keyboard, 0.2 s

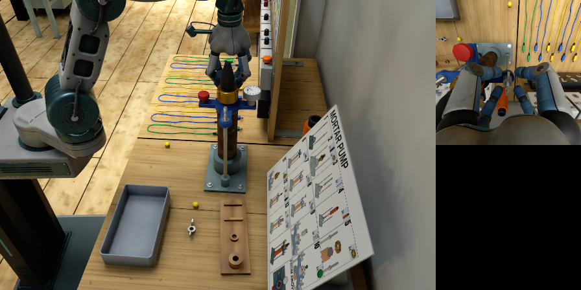R 23 525 855, 0 100 0, 77 0 64, 41, tips 0 -30 157, 30 0 157, 0 29 157, -30 0 157. Base. Camera 794, -1 67 74, 100 1 0

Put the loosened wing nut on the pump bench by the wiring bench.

> d1 f1 s1 x9 thumb 0 -1 3 index 4 0 4 middle 0 2 3 ring -2 0 3
